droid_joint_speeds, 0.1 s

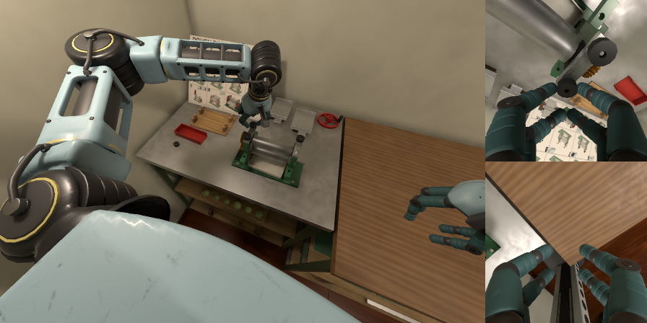R joints 83 73 -68 128 -82 104 -4, 370 -265 215, 0 0 -100, -51 -86 0, 32, tips 19 -24 131, 19 24 131, -19 24 131, -19 -25 131. L joints 104 45 -101 107 -100 90 -167, 510 211 179, 24 22 -95, -67 74 -1, 23, tips 19 20 132, 19 -19 131, -19 -7 128, -19 9 128. Torso joints 713. Base. Head 29 56. Camera 115 33 561, 49 27 -83, 48 -88 0

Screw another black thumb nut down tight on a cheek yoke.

[0.00, 0.01, 0.00, 0.01, 0.00, 0.00, 0.00, 0.71, 0.000, 0.000, 0.000, 0.000, 0.000, 0.000, 0.000, 0.000, 0.000, 0.000, 0.000, 0.000, 0.00, -0.16, 0.02, -0.15, 0.10, 0.22, 0.65, 0.71, 0.000, 0.020, 0.001, 0.000, -0.017, 0.000, 0.000, -0.077, 0.019, 0.000, 0.057, 0.020, 0.000, 0.000, 0.000, 0.00, 0.00, 0.00]
